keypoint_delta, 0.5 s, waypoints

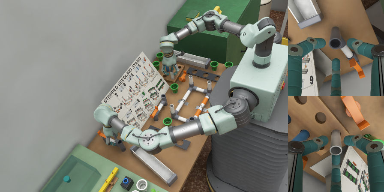R -74 1246 1237, 0 100 0, -18 0 -98, 34, tips 0 -25 147, 22 12 147, -22 13 147. L -390 1211 760, 0 100 0, -61 0 -79, 46, tips 0 31 147, 26 -15 147, -27 -15 147. Base. Camera 1329, -15 75 64, 98 20 0

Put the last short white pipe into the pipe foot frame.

R500500500498500486503500514t500508500i493496500m507496500 L500500500497500496503500503i501500500m499500500 B500500500
